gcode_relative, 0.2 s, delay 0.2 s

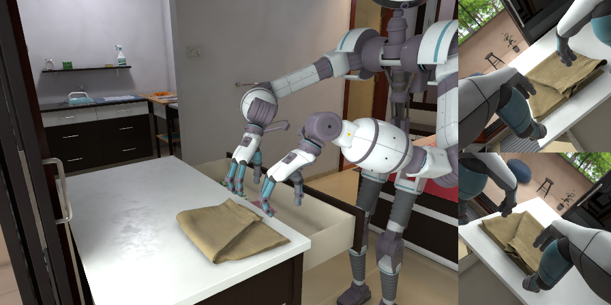R 807 -13 968, -4 -1 -100, 96 26 -4, 80, tips 21 8 153, 30 108 155, 5 108 155. L 807 160 964, -3 -1 -100, -98 17 3, 79, tips 21 -8 153, 30 -108 155, 6 -108 155. Base. Camera 1387 785 1394, -51 -80 -30, -84 55 -3

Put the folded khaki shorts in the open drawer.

T1 G91 G1 X4.5 Y-3.1 Z-11.6 A0.0 B0.0 C0.0 S80.1
T2 G91 G1 X5.6 Y-2.3 Z-12.0 A0.0 B0.0 C0.0 S79.7
